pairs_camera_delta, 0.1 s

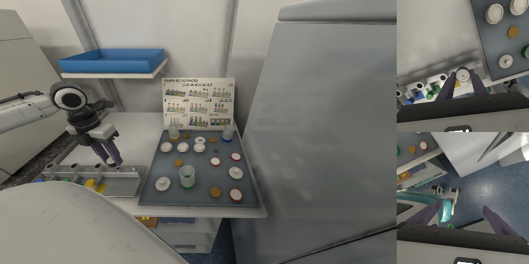R 255 237 24, 0 76 64, 85 34 -40, 128. L -323 107 499, 1 76 65, 98 13 -16, 42. Base. Head 31 40. Camera 1376, 0 -77 -64

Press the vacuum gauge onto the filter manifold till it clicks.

R: position x=+0 y=+0 z=+0 | L: position x=+0 y=+2 z=+2 rotation rx=-0.1 ry=-0.1 rz=+0.2 grip=-10 | base forward=+0 left=+0 turn_left=+0.0
